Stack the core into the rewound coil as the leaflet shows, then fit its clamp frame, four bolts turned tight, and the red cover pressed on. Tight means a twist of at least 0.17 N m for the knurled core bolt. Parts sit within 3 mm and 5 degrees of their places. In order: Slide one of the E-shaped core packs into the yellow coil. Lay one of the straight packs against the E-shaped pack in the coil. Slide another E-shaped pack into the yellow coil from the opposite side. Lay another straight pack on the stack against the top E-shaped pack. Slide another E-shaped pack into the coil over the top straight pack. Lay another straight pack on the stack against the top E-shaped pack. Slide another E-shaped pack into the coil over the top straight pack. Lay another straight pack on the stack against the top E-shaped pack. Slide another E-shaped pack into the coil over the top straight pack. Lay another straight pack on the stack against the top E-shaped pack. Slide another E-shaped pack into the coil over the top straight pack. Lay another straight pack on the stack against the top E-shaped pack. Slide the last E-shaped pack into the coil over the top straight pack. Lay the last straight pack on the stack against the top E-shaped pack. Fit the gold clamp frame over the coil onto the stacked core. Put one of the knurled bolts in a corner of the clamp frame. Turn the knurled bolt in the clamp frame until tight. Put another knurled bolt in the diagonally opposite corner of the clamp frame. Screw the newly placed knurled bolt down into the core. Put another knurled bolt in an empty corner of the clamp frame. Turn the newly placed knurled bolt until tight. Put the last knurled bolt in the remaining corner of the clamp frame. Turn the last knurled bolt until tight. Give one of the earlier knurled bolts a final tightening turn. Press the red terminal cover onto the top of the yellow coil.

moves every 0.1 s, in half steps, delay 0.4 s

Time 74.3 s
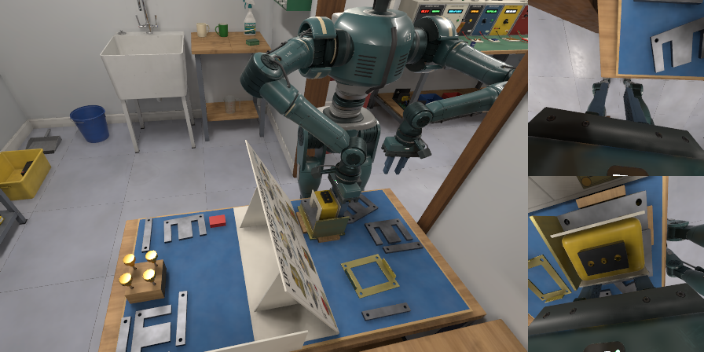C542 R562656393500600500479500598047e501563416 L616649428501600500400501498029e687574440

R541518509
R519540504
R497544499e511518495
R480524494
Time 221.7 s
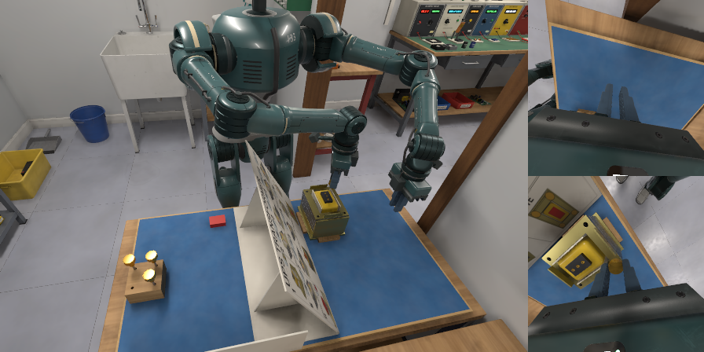C542 R559642405500600500551500586024e488574384 L605648388501600501521501402013e619571458

R501498502501620502500
R501498502501620502500
R501498502500622500500
R501498502500618500500
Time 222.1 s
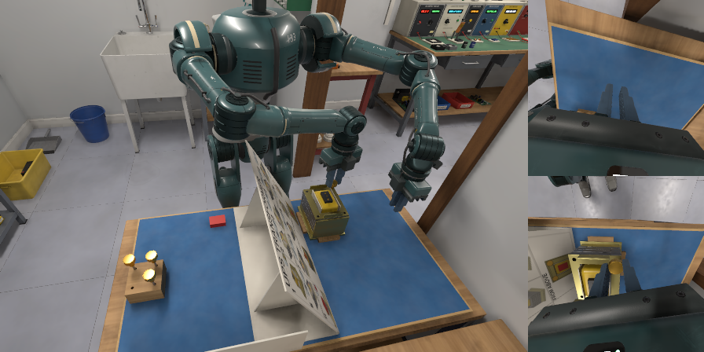C542 R559642405500600499597500524024e487575384 L605648388501600501521501402013e619571458

R501498502500618500500
R501498502501618502500
R503498501501620502500
R503498501500620500500
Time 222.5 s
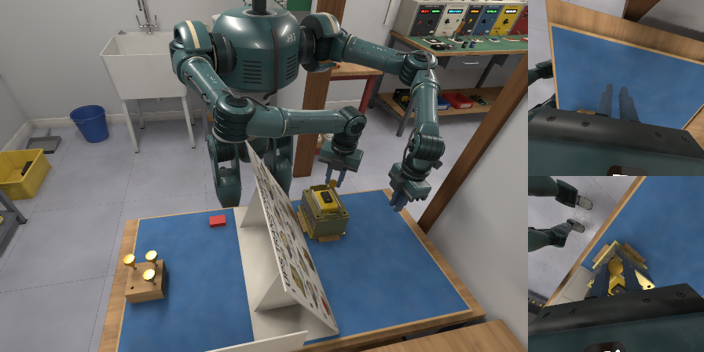C542 R559642405500600499580499440024e487576384 L605648388501600501521501402013e619571458

R503498501500620500500
R503498501500620500500
R503498501500620500500
R502498499500622500500
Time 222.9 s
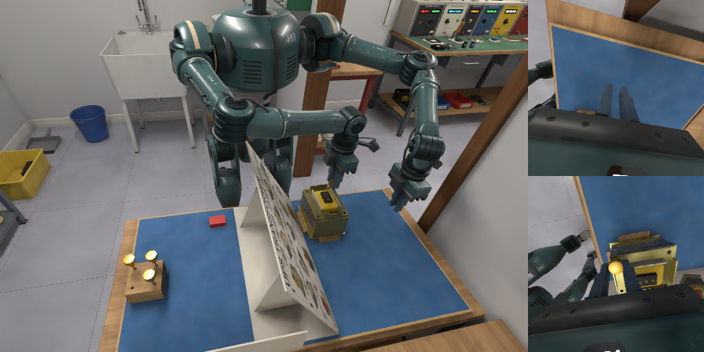C542 R559642405500600499504499400024e487577385 L605648388501600501521501402013e619571458

R502498499500620500500e499518503
R502498499498620501500
R502498499498620501500
R500498500498622501500
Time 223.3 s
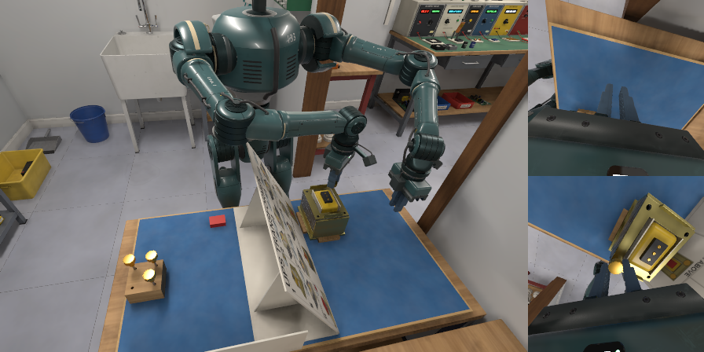C542 R559642405500600500425500434024e487579385 L605648388501600501521501402013e619571458

R500500500500620500500
R500500500500620500500
R500500500500612500500
R500500500500572500500
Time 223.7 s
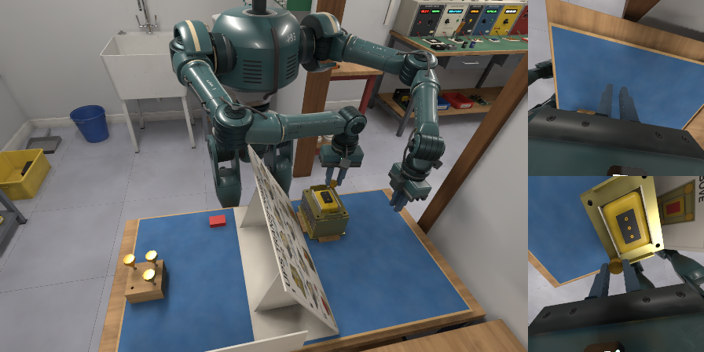C542 R559642405500600499401500517024e486582385 L605648388501600501521501402013e619571458

hold
hold
hold
R500498500500498500510
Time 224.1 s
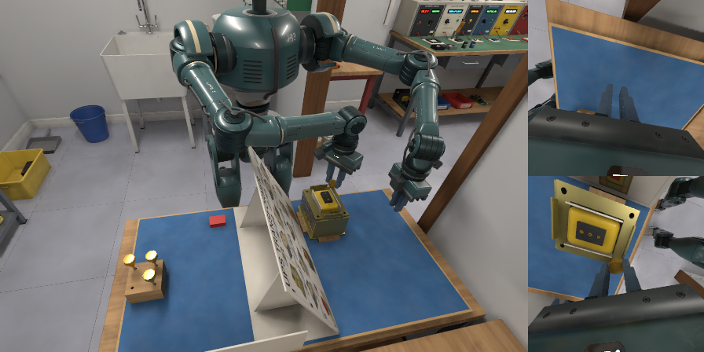C542 R559642405500600499445501584024e486585386 L605648388501600501521501402013e619571458

R500498500500488500507
R500500500500448500500
R500502500500406500500
R500500500500384500500
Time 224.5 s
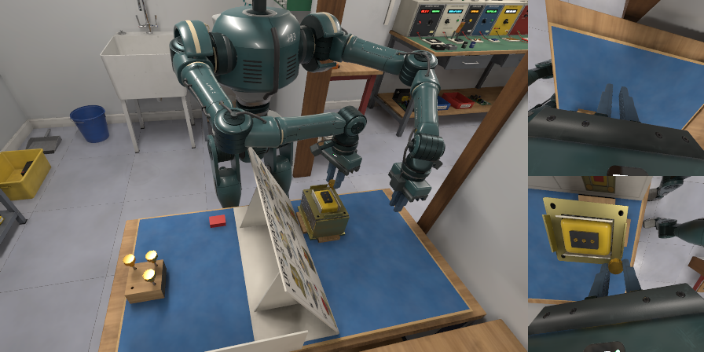C542 R559642405500600499449501586025e486585386 L605648388501600501521501402013e619571458

R500498500500382500500
R500500500500380500500
R500500500500380500500
R500500500500380500500
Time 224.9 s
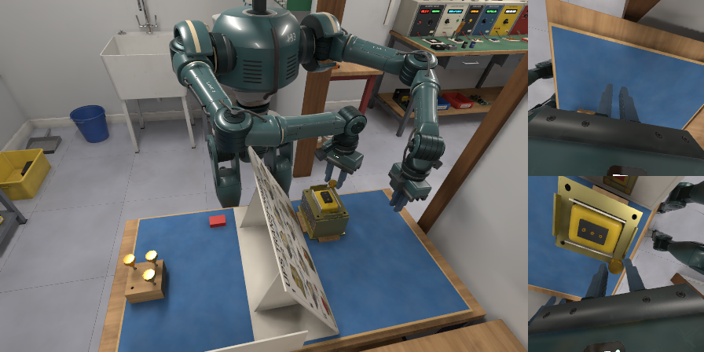C542 R559642405500600499415500553031e486583385 L605648388501600501521501402013e619571458

R500500500500380500500
R500500500500380500500
R500500500500380500500
R500500500500378500500
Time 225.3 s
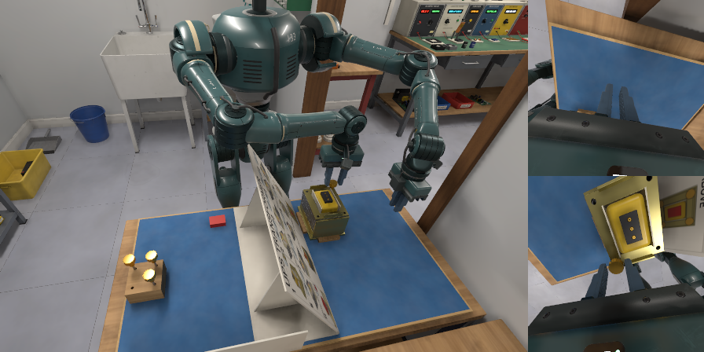C542 R559642405500600499405500468031e487580385 L605648388501600501521501402013e619571458

R500500500502380499500
R500498500502380499500
R500498500500382500500
R500500500500380500500
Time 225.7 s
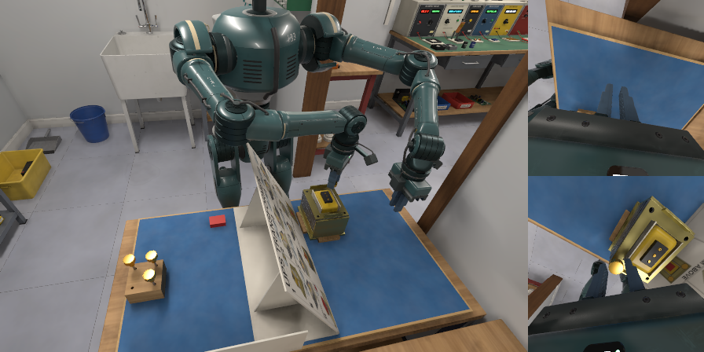C542 R559642405500600499466499406031e487578385 L605648388501600501521501402013e619571458

R501502502500380500500
R500500500500380500500
R500498500500380500500
R500500500500380500500
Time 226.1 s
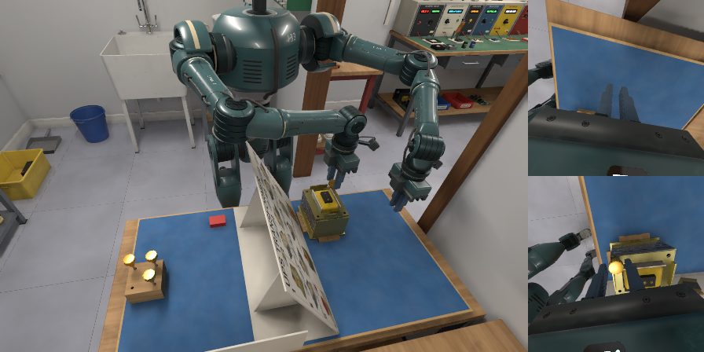C542 R559641405500600499551500414031e487576385 L605648388501600501521501402013e619571458

R500500500500380500500
R500500500500380500500
R500500500500380500500
R500500500500380500500
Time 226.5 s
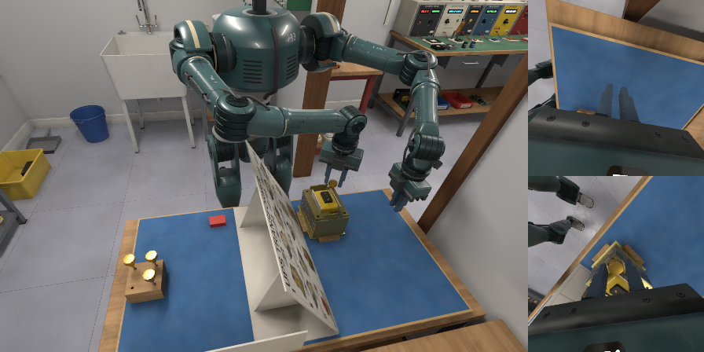C542 R559641405500600499599500486031e488575385 L605648388501600501521501402013e619571458

R500500500500380500500
R500500500500378500500
R500500500500388500481
R500500500500432500500
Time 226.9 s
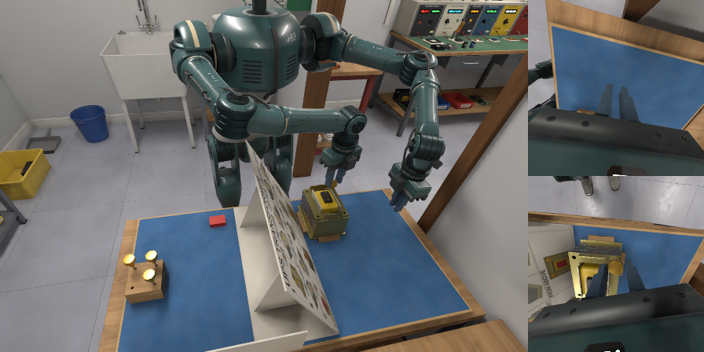C542 R559642405500600499574501568031e488574385 L605648388501600501521501402013e619571458

R500500500500486500500
R501500502500548500500
R501500502500596500500
R501500502500616500500
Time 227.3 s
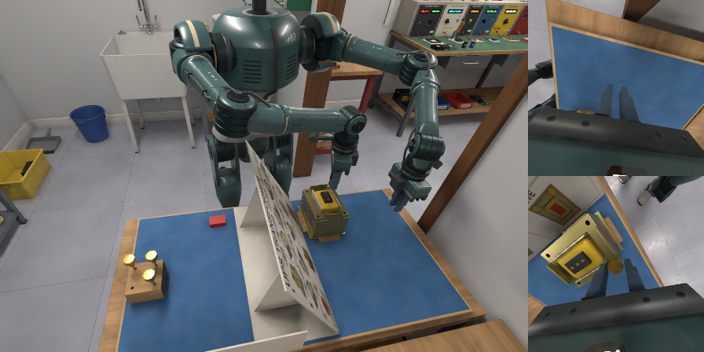C542 R559642405500600499500501600024e488573385 L605648388501600501521501402013e619571458

R501500502500622500500
R501500502500620500500
R501500502500620500500
R501500502500620500500
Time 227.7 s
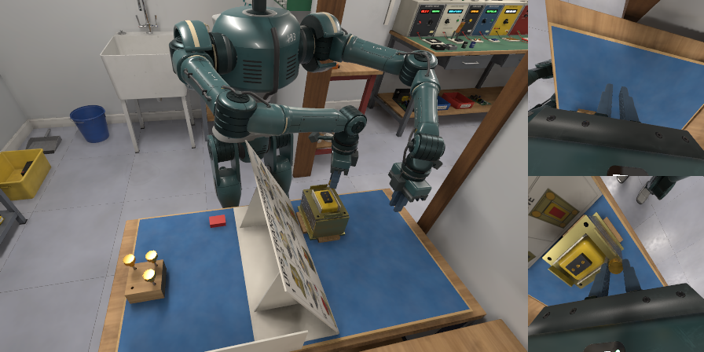C542 R559642405500600499542501591024e488574385 L605648388501600501521501402013e619571458

R501500502500622500500
R501500502500620500500
R501500502500620500500
R501500502500620500500
